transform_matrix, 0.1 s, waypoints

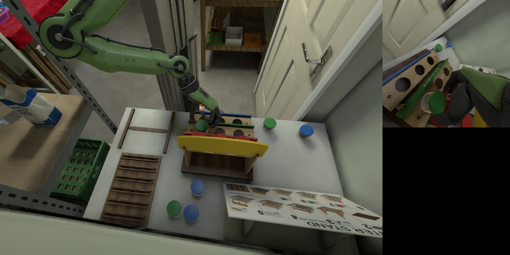R 271 -328 170, 9 -41 -91, 88 46 -12, 56, tips 15 11 124, 24 82 125, 6 82 125, -10 40 65. Base. Camera 473 -637 741, -33 40 -85, 82 57 -6
matrix: -0.462 0.882 0.093 0.271 0.790 0.456 -0.410 -0.328 -0.404 -0.116 -0.907 0.170; gripper: 0.056; thumb: 0.015 0.011 0.124; index: 0.024 0.082 0.125; middle: 0.006 0.082 0.125; ring: -0.010 0.040 0.065
base: 0.000 0.000 0.000

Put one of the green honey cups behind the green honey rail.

matrix: -0.426 0.888 0.172 0.332 0.757 0.454 -0.471 -0.346 -0.496 -0.070 -0.865 0.230; thumb: 0.014 0.011 0.124; middle: 0.006 0.082 0.126; ring: -0.010 0.040 0.066
